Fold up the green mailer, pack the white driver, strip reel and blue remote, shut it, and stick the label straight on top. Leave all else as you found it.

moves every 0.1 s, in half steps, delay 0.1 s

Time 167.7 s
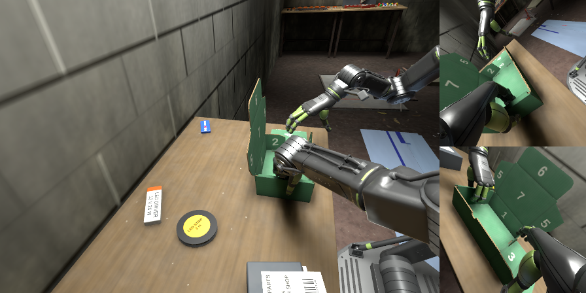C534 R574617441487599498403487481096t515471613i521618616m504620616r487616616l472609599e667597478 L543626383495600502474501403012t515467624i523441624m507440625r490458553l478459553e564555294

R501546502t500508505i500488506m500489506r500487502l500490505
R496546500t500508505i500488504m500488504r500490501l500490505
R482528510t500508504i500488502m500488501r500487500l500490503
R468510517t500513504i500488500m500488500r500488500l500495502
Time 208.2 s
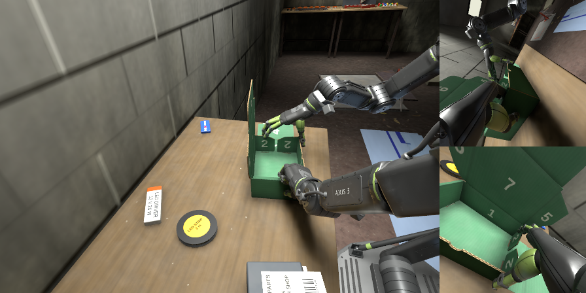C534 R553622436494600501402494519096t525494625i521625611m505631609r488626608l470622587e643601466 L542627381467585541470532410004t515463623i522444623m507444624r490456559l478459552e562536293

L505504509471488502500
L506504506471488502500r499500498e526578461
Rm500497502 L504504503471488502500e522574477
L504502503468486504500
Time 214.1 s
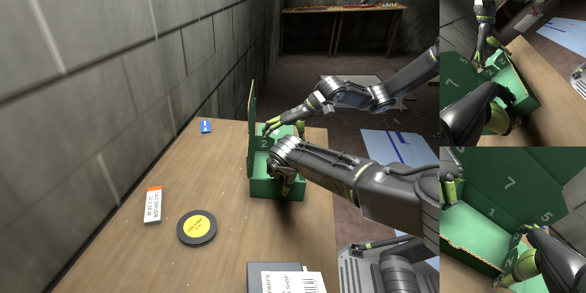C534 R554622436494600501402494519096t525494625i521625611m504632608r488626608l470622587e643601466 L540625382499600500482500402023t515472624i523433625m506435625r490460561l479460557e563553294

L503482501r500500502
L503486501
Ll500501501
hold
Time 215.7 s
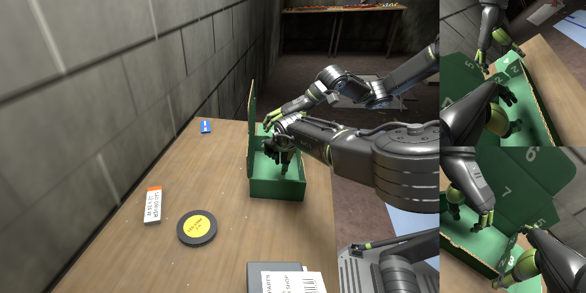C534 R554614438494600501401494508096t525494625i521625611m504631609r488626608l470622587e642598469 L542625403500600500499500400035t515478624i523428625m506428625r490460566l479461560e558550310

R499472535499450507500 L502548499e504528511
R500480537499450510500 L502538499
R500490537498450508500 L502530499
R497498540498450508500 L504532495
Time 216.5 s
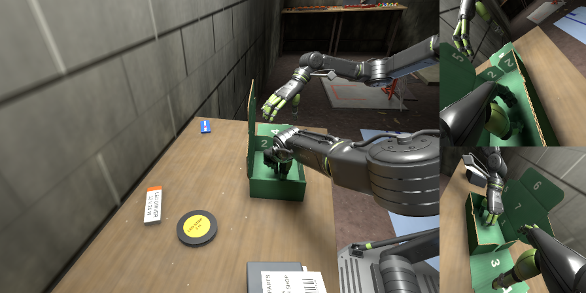C534 R553609454486598489424482437096t525494625i521625611m504631609r488626608l470622587e648584487 L542633404500600500500500400034t516480624i524430625m506433624r490460565l479460558e559556313

R495502532498458508500 Lt501482496i499507499m500503499r500500497l501499498
R497500520498470505500 Lt500499500i500502501m500498501r500500497l501499498
R499498507499484503500 L504526482t499518504i501492503m500491503r500500502l500501503
Lt499518505i501490504r500500502l500502503
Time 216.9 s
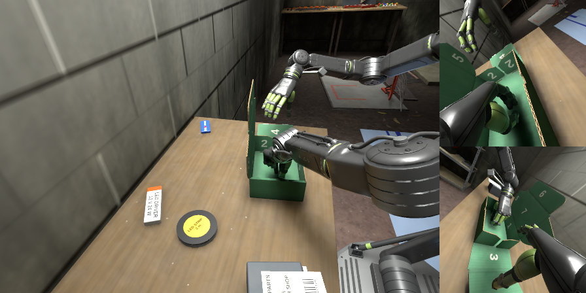C534 R552610461485597483445477420096t525494625i521625611m504631609r488626608l470622587e643582487 L542633406500600503500503400011t516461620i523435622m506436623r490460561l479460555e559557313

Lt499518504i501489504m500492503l500501504
Lt498517504i501489503m501494502r500500502
Lt498518503m501495502
Lt498518503i501489503r500500502
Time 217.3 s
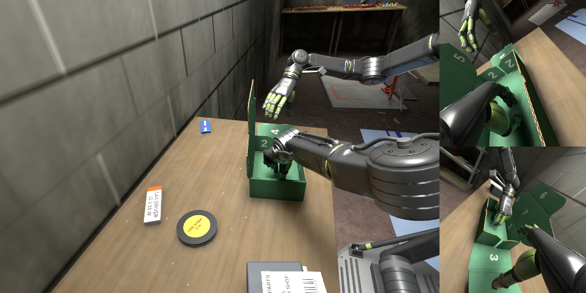C534 R552610461485597483446477419096t525494625i521625611m504631609r488626608l470622587e642582487 L542633405500600503500503400024t516469623i524432625m506430625r490460565l479461560e559557313

Lt498519503i500488503m500496502
Lt498519502i500488502
Lt498518502i500486502
R497500499 Lt498517501i501486501
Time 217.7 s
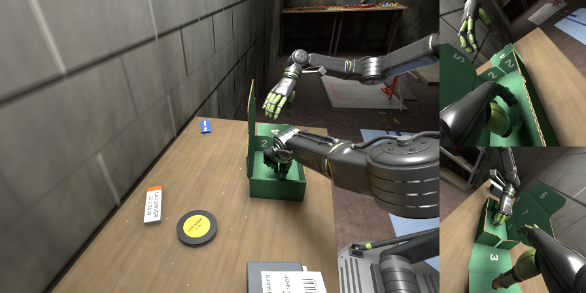C534 R552610461485597483445477419096t525494625i521625611m504631609r488626608l470622587e642582487 L542633405500600502500502400032t515477624i523432626m506428626r490460566l479461560e559556313

hold
Li501488500m500498500
Lt499510501
Rt499500500i500499501 Lt499507501
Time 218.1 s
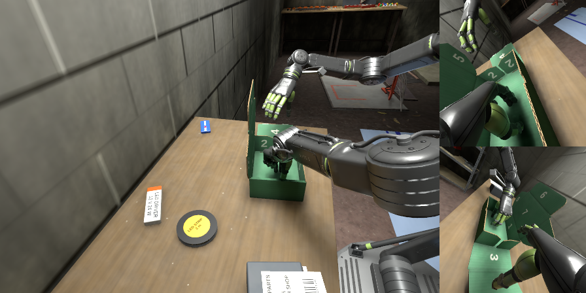C534 R552610461485597483445477419096t525494625i521625611m504631609r488626608l470622587e642582487 L542633405500600501500501400042t514484625i524426626m506427626r490460566l479461560e559556313

Rt497499500i501495505m500496503r500491504l500499502 Lt499505501
Rt494496499i502491507m501493507r499455507l501478515 Lt499503501i501495501
Rt492494498i502485510m502483513r501422484l505443516 Lt500500501i501496500m500499500
Rt493495498i502485508m502480513r502428460l508423488 Lt500499500i501498501
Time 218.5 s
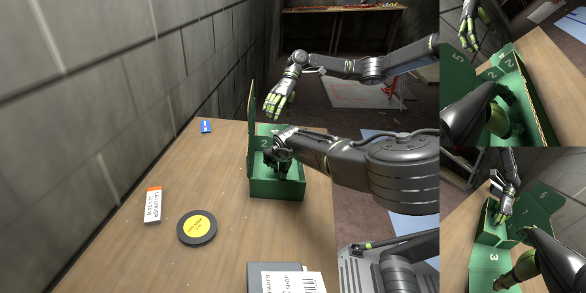C534 R552610461485597483445477419096t521492624i523619617m505626613r487599616l471610597e642582487 L542632405500600500500500400046t514486625i524423626m506427626r490460566l479461560e559556313

Rm501485509r505458453l507440460 Lt500497500i500499501m500501500
Ri500494503m500490505l506472458 Lt500496500i500500501
Rt499499500i500496502m500496502r500498490l501495477 Lt500494500i500500501m500502500
Ri500498501r500500497l501500496 Lt500492499i500501500
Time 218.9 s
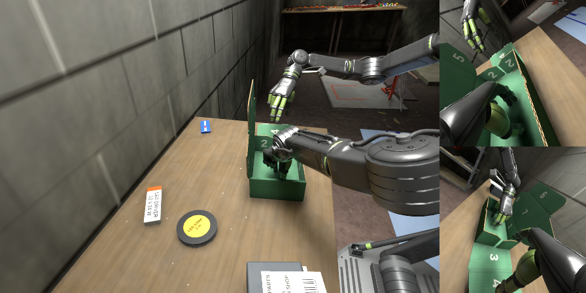C534 R552610461485597483445477419096t515489623i524607624m506608625r490540569l478539564e642582487 L542632405500600501500501400046t514486625i524424626m506427626r490460566l479461560e559556313

Ri500499500r500500498l501500497 Lt500491499i500503500
Ri500501500 Lt500489499i500504500
Lt500488499i499505500
R500502509498494501500t500510501i500486501m500489500 Lt501487498i499506499
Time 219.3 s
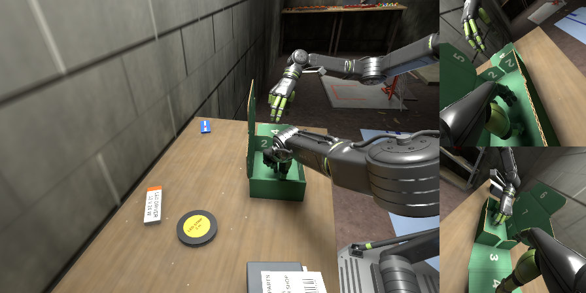C534 R552610461485597483445477419096t515488623i524605624m506606625r490540566l479539560e642582487 L542632404500600501500501400045t515485625i524423626m506428626r490460566l479461560e559556313

R501508531493484508500t500512501m500488500 Lt501485498i499508499
R498518547488476511500t500513501i500487500m500489500 Lt501484498i499509499
R497536549487474509500t500512500i500490500m500488500 Lt501483498i499510499
R495548541486478508500t500513500i500488500m500488500 Lt501483498i499511499
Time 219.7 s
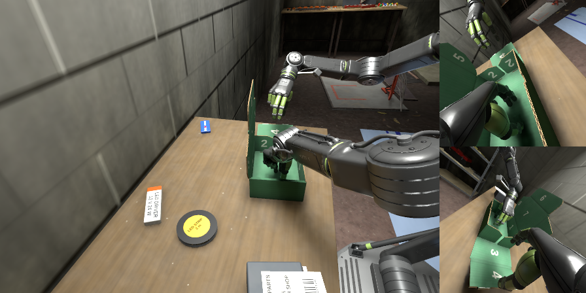C534 R553612466482596476456471415079t515499624i524591625m506595625r490540566l479539560e640581486 L542633404500600501500501400043t514483625i524423626m506428626r490460566l479461560e559556313

R492554527489482506500t500512500i500488500m500488500 Li499512499
R490552510495488503500t500512500i500491500m500488500 Lt502487498i499512498
R490544494t500504500i500495500m500495500 Li499512498
R493534483t500503500m500495500 Li499512498
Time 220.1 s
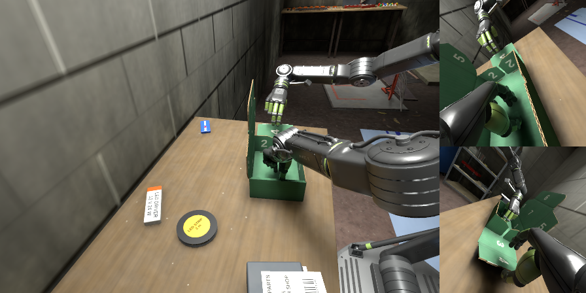C534 R551624472482592465469461413048t515515624i524577626m506579626r490540566l479539560e630580481 L542633405500600502500502400031t515473624i524426626m506428625r490460566l479461560e559556313

R496522475t500503500m500497500 Lt502495499i499510498
R497510470498500501500t500506499i500496499m500496499l500500499 Lt501499500
R496500472495500503500t500502500i500499500m500498500 Lt501501501i499506499
R497490479490500503500t500501500 Lt501504501i500501500
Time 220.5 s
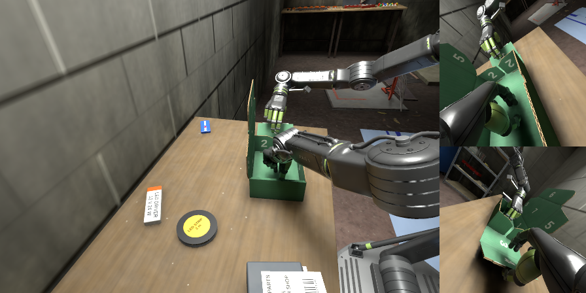C534 R550628467482592464470460413041t515519624i524574625m506575625r490540566l479539560e629582478 L542633405499600502500502400021t515468622i523436624m506428624r490460566l479461560e559556313

R499476485485498506500i500502500 Lt501506502i501494502
R500468488483498507500i500501500 Lt501508502i501492501
R501460490484500504500 Lt501510503i501491502m500502502
R501452486486500503500 Lt501512503i501490502
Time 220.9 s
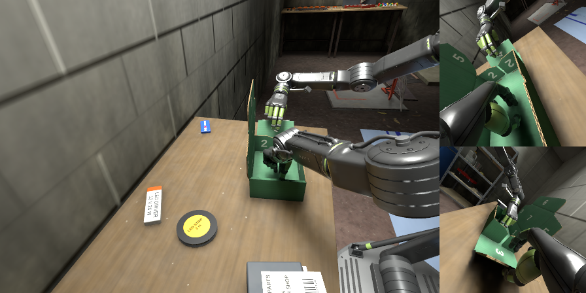C534 R550623464478586455472450418042t515518624i524575625m506575625r490540566l479539559e629584478 L541633405499600502500502400022t516468622i523435624m507428624r490460566l479461560e559556313

R498446480489500504500 Lt500513503i500491502
R497444474493498504500 Lt500515503i500491502
R495442466t501502500e509498509 Lt500516502i500491501m499500501
R494446455 Lt500517503i501491501
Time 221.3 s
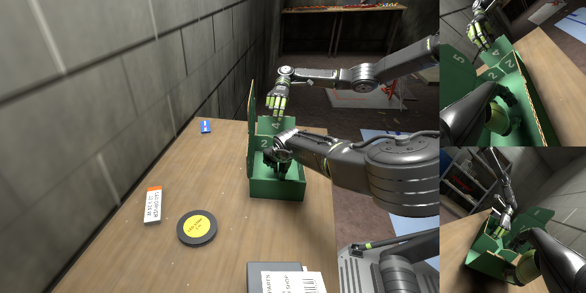C534 R549611459476582449474444422043t515517624i524575625m506575625r490540566l479539559e632584478 L542633405499600502500502400024t515470623i523431625m506430625r490460566l479461560e559556313

R493452445t501503500 Lt500519503i501491501
R491458437 Lt501519502i501493501m500499501
R487466430502500499500t501504500 Lt501519502
R485476426504500498500
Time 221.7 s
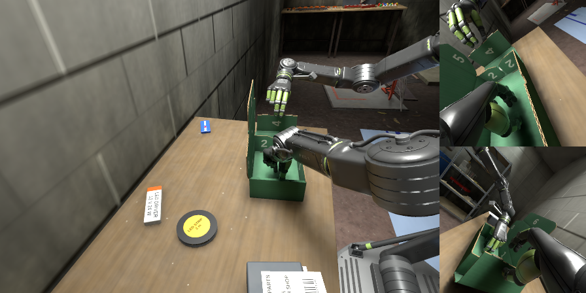C534 R547601447476583449474444421042t515518625i524575625m506575625r490540566l479539559e633585479 L542633405499600502500502400034t514476624i524425626m506429626r490460566l479461560e559556313

R488486427504502498500 Lt502516501i500498500m500499500
R488498432505502497500 Li500500501
R488512436511500496500 Li500501500m500499500
R489522442516500496500 Lt501509501
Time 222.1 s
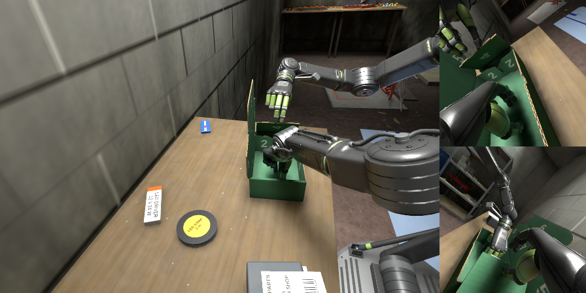C534 R544600433478585453472448419040t516520625i524575625m506575625r490540566l479539559e630587475 L542633405500600501500501400042t515484625i524425626m506429626r490460566l479461560e559556314

R490530448518502495500 Lt501506501i500502500
R496512475511502496500t499499500 Lt501503501i500503500
R503466514502500499500t499498500 Lt501501501i500504500
R510436556496500500500t499497500 Lt501500501
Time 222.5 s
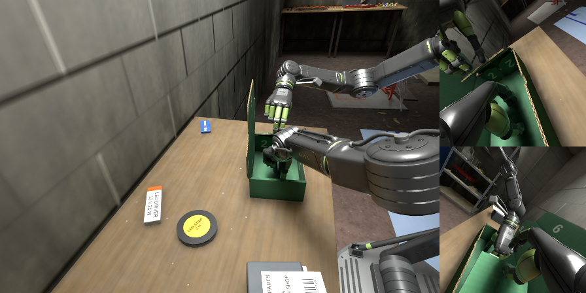C534 R543603425481590462470458415039t515521624i524575625m506575625r490540566l479539559e627587472 L541632405500600501500501400044t515486625i524424626m506428626r490460566l479461560e559556314

R516438583e512466543 Lt501499501i499506500
R518462595e517466543 Lt500497500
R516484596503500501500 Lt500496500i499507499
R514502593504498500500 Lt501494500i499508499
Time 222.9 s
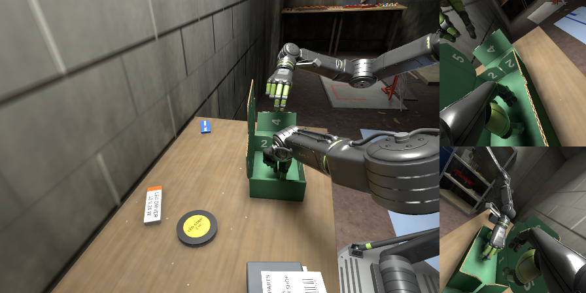C534 R546592444480590460470456415042t515519624i524575625m506575625r490540566l479539559e629581480 L542632405500600501500501400044t515486626i524425626m506428626r490460566l479461560e559556314

R517512589505496497500 Lt501492500
R518520583506492494500 Lt501492499i500506499
R521532580508486493500 Lt501492499
R520540574510484492500 Lt501491499m500502500
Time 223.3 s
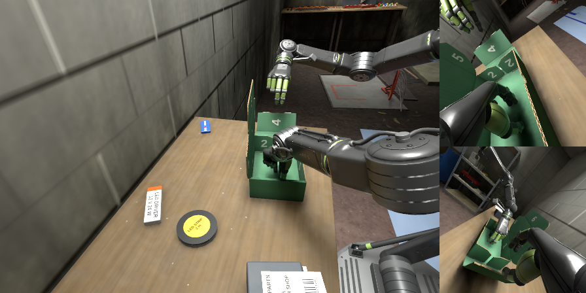C534 R551596463484591463473459413042t515518624i524575625m506575625r490540566l479539559e631576485 L542633405500600500500500400039t515483625i523432625m506427625r490460566l479461560e559556314

R519542567510482492500 Lt500490499i500499500
R516534550508484493500 Lt500489499i500497501m500503500
R510520531504490495500 Lt500488499i500496501
R505508513 Lt500487499i500496501
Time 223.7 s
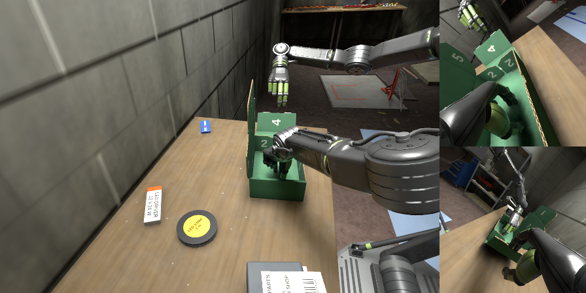C534 R555604477493594466482465408042t515518624i524575625m506575625r490540566l479539559e625569485 L542633404499600500500500400038t515483625i524432625m506427625r490460566l479461560e559556314

Lt500486498i500495500m500504500
R500500500502500499500 Lt500486498m500502500
Li500496501
Lt500486498i500496501
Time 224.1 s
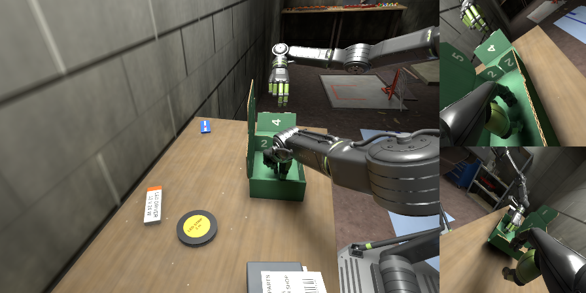C534 R556605478494594466483466408042t515518624i524575625m506575625r490540566l479539559e624568484 L542633404500600500500500400036t515480625i524430625m506429625r490460566l479461560e559556313

Lm500501500
R502500499 L508532493500502500500t500486498 B501498502
R508500498500502500500 L510532492500504500500t500485498m500499500 B502496505
R512502498500504500500 L512532493i501496501 B503493507
R517502498500504500500 L515532494499504498500 B504491509
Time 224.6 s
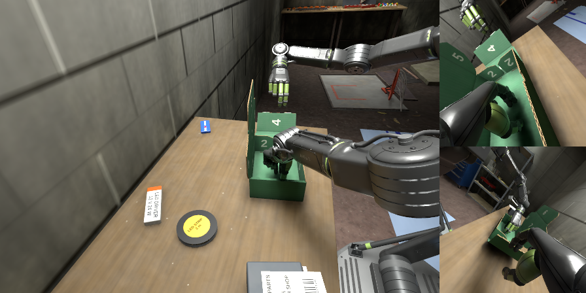C534 R556604477494594466483466408042t515518624i524575625m506575625r490540566l479539559e625569486 L541633403499600500500500400035t515479625i524428625m506430625r490460566l479461560e559556313

R520500498499504498500 L516532496499506498500 B505490511
R523500496499506498500 L518532495500506500500t500486497 B506488512
R524502494498506501500 L520532491500508500500 B507487513
R527500495498506501500 L520532491499508498500t501491498 B507487515
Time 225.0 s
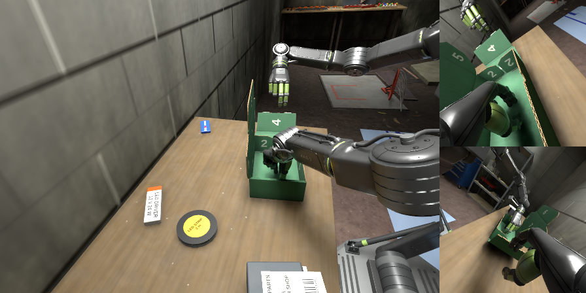C534 R556605478494594467482466408042t515518624i524575625m506575625r490540566l479539559e628573492 L541633404500600500500500400029t515474624i524430625m506429625r490460566l479461560e561556314

R527500495500506500500 L520532491499508498500t501495499m500498501 B507487515
R526500493500506500500e539508517 L519530489497506499500t501498500i501493502 B506487514
R525500491500506500500 L519530489497506499500t501499500i501492502 B506487514
R524500494499504498500 L519530492497506499500t501501501m500497502 B505489513
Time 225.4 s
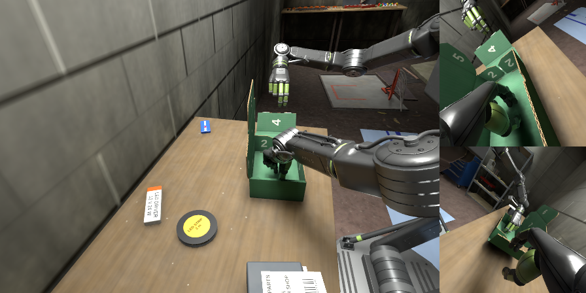C534 R556605478493594467482466408042t515518624i524575625m506575625r490540566l479539559e630577500 L541633404500600501500501400024t515470623i524431624m506430625r490460566l479461560e563557314

R520498496499504498500 L519530492497506499500t501502501i501491502 B505490511
R515498494 L518530490t501504502i501490503m500496502 B504492509
R511498496500502500500 L516532491496504497500t501505502i501489503 B503493507
R507500496 Lt501506502i501488503m500495502 B502496504
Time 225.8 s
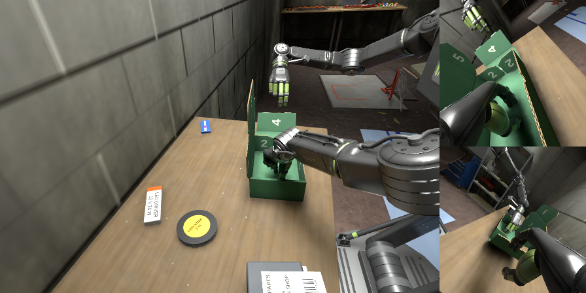C534 R556605479494594467483466407042t515518624i524575625m506575625r490540566l479539559e631578507 L541633404499600502500502400024t514471623i523432625m506431625r490460566l479461560e565557314

R504500498498502501500 L511532492t502507501i501486502m500495501
L511532492497502499500t502508501i501485502m501494501
Lt502509502i501483502
Lt502510502i501482502
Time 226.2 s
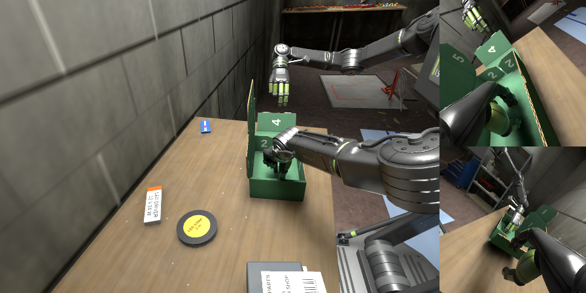C534 R556605479494594466482465408042t515518624i524575625m506575625r490540566l479539559e632578508 L542633405499600502500502400026t514472623i523434625m506429625r490460566l479461560e565557315

L510532492t502511502i502481502
Lt503512502i502481501m500497501
Lt503513502m500498501
Lt503514502i502482501
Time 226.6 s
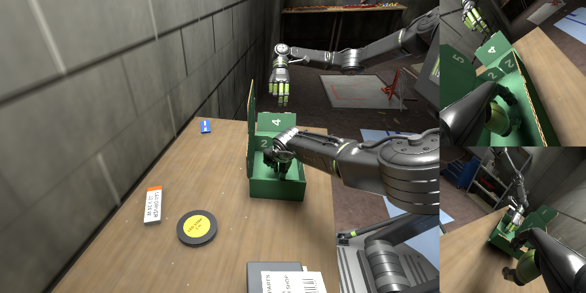C534 R556605479494594466482465408042t515518624i524575625m506575625r490540566l479539559e632578508 L542633405499600502499502400029t514473624i523431625m507427625r490460566l479461560e565557315

Lt503515502
Lt503515502m500499501
R499502498t500497500i500503500m500504500 L499500498500500500500t503516502i501490501
R492536490498500501500t500495500i500505500m500506500 L501506497i501492500m499499500
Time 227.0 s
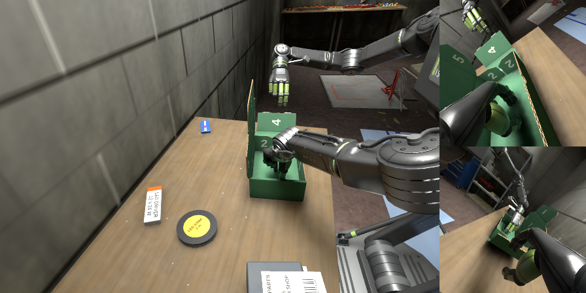C534 R556605479494594466482465408042t515518624i524575625m506575625r490540566l479539559e632578508 L541633405499600502499502400034t515474624i524423626m507427626r490460566l479461560e565557315

R486576483494498501500 L501516497t502511501i500504500m499501500
R488578474488498502500 L505524493t499500499i499512499m500502499
R493552470481500503500 L504530491t498497499i499512499
R495526471480500504500 L506530490t498495499i499508499
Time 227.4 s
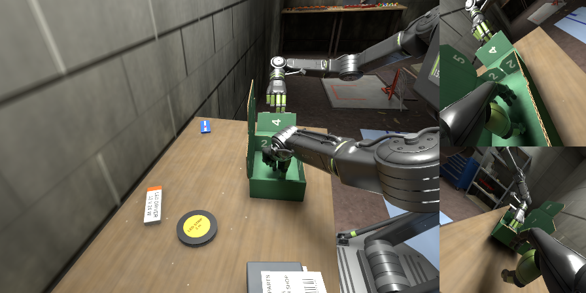C534 R554617476493592461484460410051t515514624i524580625m506580626r490540566l479539559e629583503 L541632406499600502500502400049t518487626i525420626m506427626r490460566l479461560e565557316

R496510475480500504500 Lt497492500i499506500
R494494472480500504500 Lt497490500i499507500
R493478463480500504500 Lt497488500i499508499
R492472456483500502500 Lt496486499i499509499
